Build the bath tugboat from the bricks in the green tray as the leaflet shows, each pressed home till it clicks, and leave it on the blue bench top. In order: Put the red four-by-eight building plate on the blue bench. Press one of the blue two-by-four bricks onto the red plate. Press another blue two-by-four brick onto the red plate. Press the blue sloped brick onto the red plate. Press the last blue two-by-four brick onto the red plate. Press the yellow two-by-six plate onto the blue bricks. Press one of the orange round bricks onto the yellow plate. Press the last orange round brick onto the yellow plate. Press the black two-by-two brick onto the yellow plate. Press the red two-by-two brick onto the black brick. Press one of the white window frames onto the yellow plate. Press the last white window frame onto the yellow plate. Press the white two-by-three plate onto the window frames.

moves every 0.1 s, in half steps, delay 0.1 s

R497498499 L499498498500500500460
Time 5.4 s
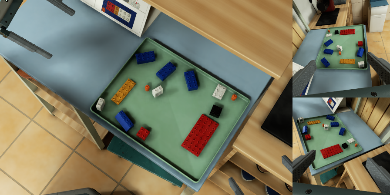C570 R563722285475565572593496536128e564733173 L439719376577558472460508409128e326732369

R490508495499500503500 L515498488500496500460
R478522493499500504500 L540500475499488503460
R471530489498500505500 L569500456498478505486
R471532489498500505500 L593500444496472506500
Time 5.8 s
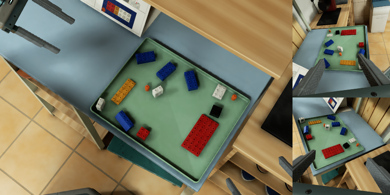C570 R561724284474564572593497536128e564734172 L443719374577558474464507407078e327732370

R478522491498500505500 L608500434496468506500
L614502432496466506500
L614504432496466506500
L614504432496466506500
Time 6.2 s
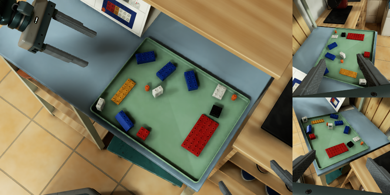C570 R558728283472565571593500536128e562736170 L461720364578561487482503402078e340732375

L611506431498466505500
L611506431498466507500
L611508431496466508500
L612510433496464506500
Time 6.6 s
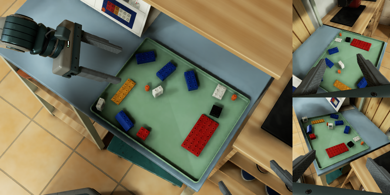C570 R558728283472565571593500536128e562736170 L481721352576565501501501400078e365730379

L610516433496464506500
L610518433496464506500
L608520434496466508500
R496498499 L608524434496466508500e658470450
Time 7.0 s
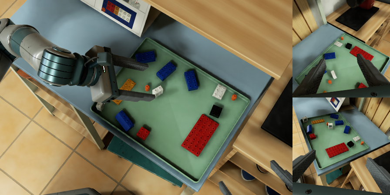C570 R558728283472565571593500536128e562736170 L501724341572568515522498402078e396727377

L606530435496466508500e641454450
L605536437498466505500e623434452
L602544440498466505500e617424446
L600552446496466506500e611438437
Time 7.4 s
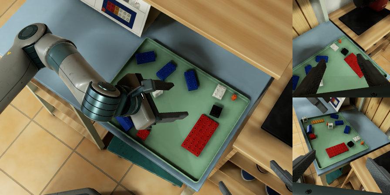C570 R558728283472565571593500536128e562736170 L520730330564572527541498409078e422720369

R497498499 L593566452496466508500e605452431
R497498499 L583584460496466508500e593490427
L563602475496466506500e573502436
L540620492496466506500e550518450
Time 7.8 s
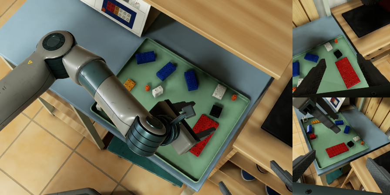C570 R558728283472565571593500536128e562736170 L536742322554575538559499419078e440711357

L517628507496466506500
L505630513494468506500e525538468
L498620513494472506500e522532471
L497604510496474506500
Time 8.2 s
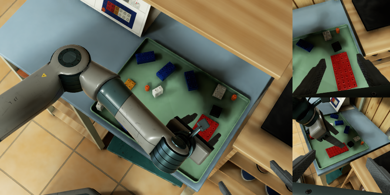C570 R558728283472565571593500536128e562736170 L540763323543578546574499433078e448716349

L496584506498480505500
L496564501499486503500
L496540501498492501500
L496522501
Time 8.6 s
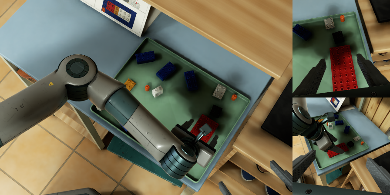C570 R558728283472565571593500536128e562736170 L540778324535580549581500442078e450721345

hold
hold
hold
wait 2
L496496499
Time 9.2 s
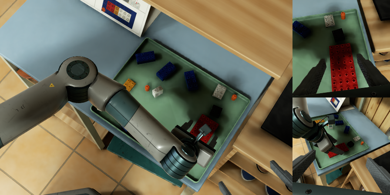C570 R558728283472565571593500536128e562736170 L540780324535580549582500442078e450723345

R494496500 L493494498
hold
L496496499
hold
hold
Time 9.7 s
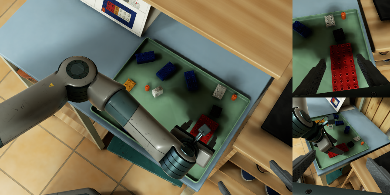C570 R557728283472565571593500536128e562736170 L539779324535580549582500442078e450723345

L497508499
L499518498
L499522498
L499520498
hold
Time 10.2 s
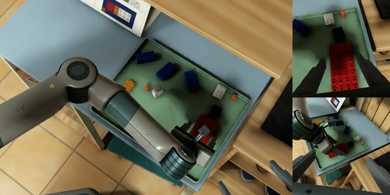C570 R557728283472565571593500536128e562736170 L539782324535580549582500442078e450724345

hold
hold
hold
L497498499500500500460
L497498499500500500460
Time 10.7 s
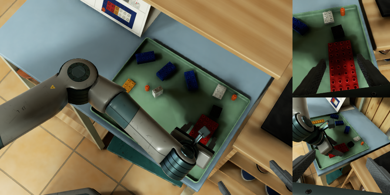C570 R557728283472565571593500536128e562736170 L540784324535580549582500442078e450725344

L498498501502500499460
L498498501502500499490
L498498501500500500490
L497498499500500500490
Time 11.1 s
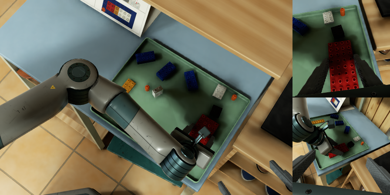C570 R557728283472565571593500536128e562736170 L540783324535580549582500442063e450725344

L497484499
L496460499
L486434509500508500500
L465416527500520500500
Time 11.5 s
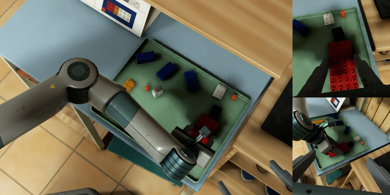C570 R558728283472565571593500536128e562736170 L540780324535580549582500442063e450724344

L438424547500532500500
L418444567500536500500
L402472577500538500500
L395488582500538500500
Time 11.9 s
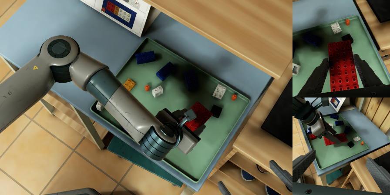C570 R557728283472565571593500536128e562736170 L530769332543580543570500429063e439717357

L393496582498540501500e339488595
L392498583499540503500e329482586
L392498583499540503500e327486570
L391498581500538500500e321488557
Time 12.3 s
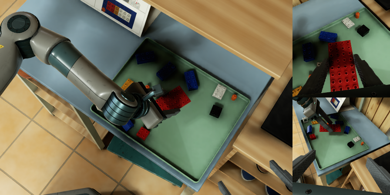C570 R557728283472565571593500536128e562736170 L512768346551580531552500415063e413715374

L393498581500538500500e321482545
L393498581500538500500
L393498580500540500500
L391498581498540501500
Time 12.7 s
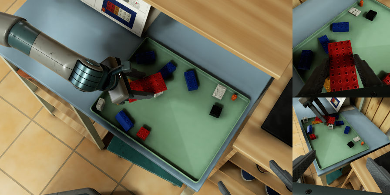C570 R557728283472565571593500536128e562736170 L494768360557580519531501405063e382712382

L391498581500540500500e343474494
L391496581499538498500e357472485
L391498581499538498500
L391504581500538500500
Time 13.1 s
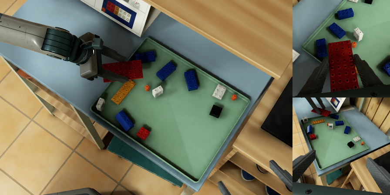C570 R557728283472565571593500536128e562736170 L476768374560580505508500400063e355708382

L396516577500538500500
L408536569500538500500
L427556551500534500500
L453570529500530500500
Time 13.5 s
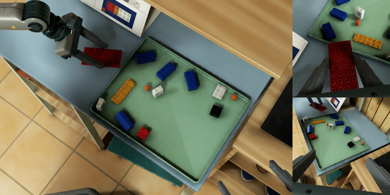C570 R557728283472565571593500536128e562736170 L459772387560580492487500401063e337708378

L476568511502522499500
L490556501502516499500
L497536497
L499518498
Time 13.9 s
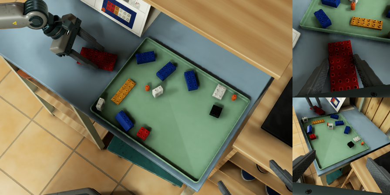C570 R557728283472565571593500536128e562736170 L455783389558580484474500403063e335713377

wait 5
L499500498
hold
hold
L499500498500500500513
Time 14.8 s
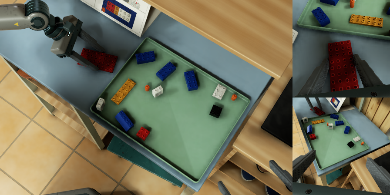C570 R557728283472565571593500536128e562736170 L455784389558580484473500404063e335715377

hold
hold
hold
L502482499
L504454501499496498500
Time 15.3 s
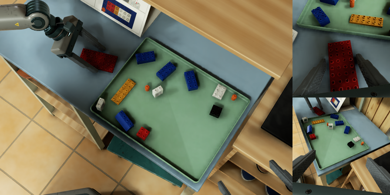C570 R557728283472565571593500536128e562736170 L455785389558580484473500404076e336715377

L528432501501488496500e511472507
L565430503499476492500e533470514
L603440502498466488500
L624456503497462486500
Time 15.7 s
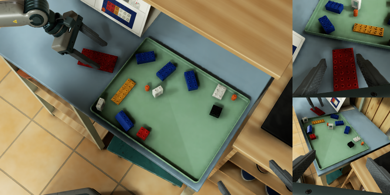C570 R557728283472565571593500536128e562736170 L459776390561579487479500402076e337711378

L632470502498460484500
L630480503500460483500
L620492502501464485500
L601504503502468487500
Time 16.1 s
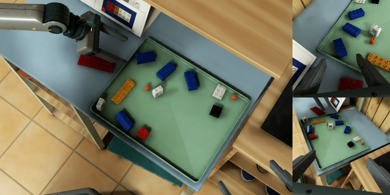C570 R557728283472565571593500536128e562736170 L481771391568573501502500400076e351710381

L575518503502474489500
L546528503501480491500
L522528501502488495500
hold
